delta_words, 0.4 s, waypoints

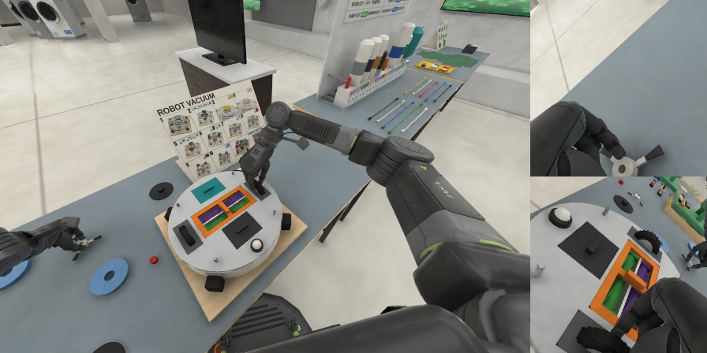R -23 449 369, -2 100 -1, -72 -2 -70, 6, tips 16 32 124, 16 60 126, 7 46 63, -10 43 56, -22 42 51. L -551 537 206, 0 100 0, 59 0 -80, 9, tips 15 -31 124, 16 -66 125, 7 -45 62, -10 -43 56, -22 -42 51. Base. Head -11 46. Camera 1380, 1 75 67, 100 -1 0

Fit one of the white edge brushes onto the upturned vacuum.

R up 9 tipaway 0 open 1t500498500i499501500m500500500r500500500l501498501 L right 54 up 40 away 6 cw 14 close 9t501485495i502515495m500501501r500500500l501500500 B500500500
